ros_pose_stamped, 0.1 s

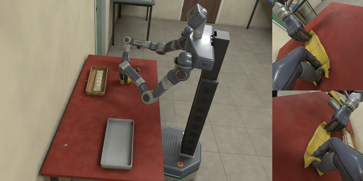R 536 -258 17, 0 2 -100, -22 98 2, 2, tips 14 33 125, 26 49 125, 5 51 126, -13 48 122, -28 49 109. L 495 -71 17, 1 -2 -100, -21 98 -2, 2, tips 15 -35 125, 22 -51 126, 4 -52 126, -13 -47 122, -27 -49 109. Base. Camera 122 1508 1135, 14 -79 -60, -97 -23 8
right_pose: {position: {x: 0.5360, y: -0.2579, z: 0.0165}, orientation: {x: -0.109, y: 0.994, z: 0.012, w: 0.002}}
right_gripper: {position: 0.0019}
right_thumb: {thumb_x: 0.0145, thumb_y: 0.0331, thumb_z: 0.1250}
right_index: {index_x: 0.0262, index_y: 0.0486, index_z: 0.1252}
right_middle: {middle_x: 0.0046, middle_y: 0.0513, middle_z: 0.1258}
right_ring: {ring_x: -0.0126, ring_y: 0.0479, ring_z: 0.1220}
right_little: {little_x: -0.0281, little_y: 0.0491, little_z: 0.1092}
left_pose: {position: {x: 0.4951, y: -0.0711, z: 0.0172}, orientation: {x: -0.107, y: 0.994, z: -0.011, w: 0.003}}
left_gripper: {position: 0.0017}
left_thumb: {thumb_x: 0.0146, thumb_y: -0.0346, thumb_z: 0.1247}
left_index: {index_x: 0.0221, index_y: -0.0509, index_z: 0.1258}
left_middle: {middle_x: 0.0043, middle_y: -0.0518, middle_z: 0.1256}
left_ring: {ring_x: -0.0127, ring_y: -0.0474, ring_z: 0.1220}
left_little: {little_x: -0.0273, little_y: -0.0486, little_z: 0.1093}
base: {forward: 0.0000, left: 0.0000, turn_left: 0.000}

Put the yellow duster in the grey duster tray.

right_pose: {position: {x: 0.5350, y: -0.2578, z: 0.0176}, orientation: {x: -0.109, y: 0.994, z: 0.011, w: 0.000}}
right_gripper: {position: 0.0000}
right_thumb: {thumb_x: 0.0185, thumb_y: 0.0641, thumb_z: 0.1130}
right_index: {index_x: 0.0192, index_y: 0.0353, index_z: 0.1187}
right_middle: {middle_x: 0.0047, middle_y: 0.0426, middle_z: 0.1217}
right_ring: {ring_x: -0.0124, ring_y: 0.0477, ring_z: 0.1220}
right_little: {little_x: -0.0276, little_y: 0.0494, little_z: 0.1092}
left_pose: {position: {x: 0.4949, y: -0.0708, z: 0.0175}, orientation: {x: -0.107, y: 0.994, z: -0.009, w: 0.001}}
left_gripper: {position: 0.0000}
left_thumb: {thumb_x: 0.0185, thumb_y: -0.0635, thumb_z: 0.1125}
left_index: {index_x: 0.0192, index_y: -0.0345, index_z: 0.1190}
left_middle: {middle_x: 0.0048, middle_y: -0.0441, middle_z: 0.1217}
left_ring: {ring_x: -0.0126, ring_y: -0.0477, ring_z: 0.1218}
left_little: {little_x: -0.0273, little_y: -0.0493, little_z: 0.1092}
base: {forward: 0.0001, left: 0.0000, turn_left: 0.000}
